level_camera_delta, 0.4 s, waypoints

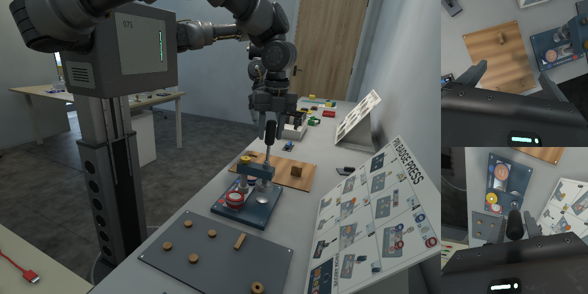R 148 217 622, 0 100 0, 100 0 4, 39. L 196 255 873, 25 89 -38, -84 0 -55, 110. Base. Camera 451, 1 38 92, 100 -3 0

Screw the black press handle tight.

R500500500500465500500 L500500500 B500500500
